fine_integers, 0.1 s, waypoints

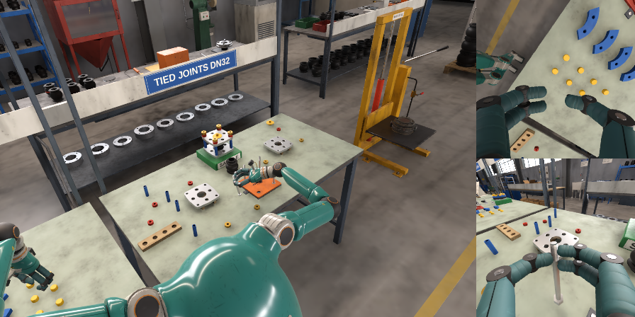R 498 -425 138, 70 64 -31, 67 -74 -1, 4, tips 0 -12 130, 12 10 130, -12 9 130. L 423 438 228, 1 -1 -100, 81 59 0, 24, tips 0 22 129, 12 -20 130, -12 -20 131. Base. Camera -482 305 1111, 65 -51 -57, -64 -77 -5
49812,-42540,13844,-20995,-8047,-15150,417,0,-1173,12956,1151,969,13039,-1151,941,13026,42326,43844,22788,14197,27933,-44,2442,0,2157,12948,1151,-2003,13027,-1151,-1987,13061,0,0,0

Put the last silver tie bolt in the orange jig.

48865,-53309,12807,-22038,-7041,-15452,0,0,-606,12669,1152,483,12801,-1152,467,12783,42341,43793,22754,14398,27882,24,2450,0,2150,12950,1151,-2013,13019,-1152,-2030,13045,0,-16,-1
